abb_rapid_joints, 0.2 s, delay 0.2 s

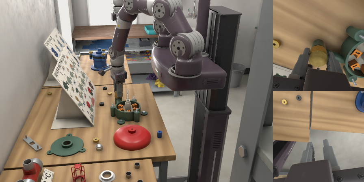R joints 44 0 20 114 0 46 -60, 282 -406 1164, 0 -1 -100, 27 -96 1, 23. L joints -49 39 35 85 0 21 -117, 316 -109 924, 0 0 -100, -25 97 0, 41. Torso joints 829. Base. Camera 367 1178 1545, -10 -90 -43, -99 12 -1
T_ROB_R: MoveAbsJ [44.1,0.2,19.7,113.6,-0.3,46.0,-59.6], vmax, fine, tool0;
T_ROB_R: g_MoveTo 23.1;
T_ROB_L: MoveAbsJ [-49.2,38.6,35.3,84.7,0.3,21.4,-116.6], vmax, fine, tool0;
T_ROB_L: g_MoveTo 40.7;
Set_torso [829.1];
Set_base [0.0,0.0,0.0];

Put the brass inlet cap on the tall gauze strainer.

T_ROB_R: MoveAbsJ [44.0,0.2,19.7,113.6,-0.3,46.0,-59.6], vmax, fine, tool0;
T_ROB_L: MoveAbsJ [-49.2,38.7,35.3,84.5,0.0,21.5,-167.7], vmax, fine, tool0;
T_ROB_L: g_MoveTo 30.8;
